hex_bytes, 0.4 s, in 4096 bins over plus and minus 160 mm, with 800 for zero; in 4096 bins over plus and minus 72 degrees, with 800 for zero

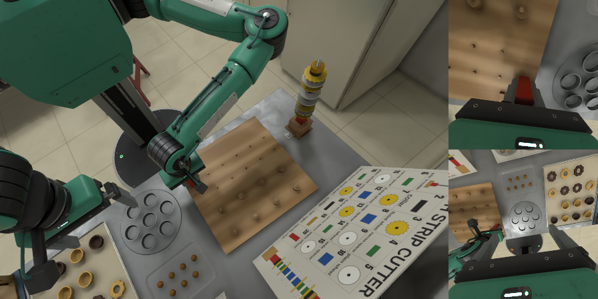R -276 410 65, 0 100 0, -82 0 -58, 110. L -185 666 221, 0 100 0, -83 0 -56, 26. Camera 1457, -11 90 43, 99 13 0

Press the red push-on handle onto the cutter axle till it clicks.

8008008008008008000008107A866F800800800FFF
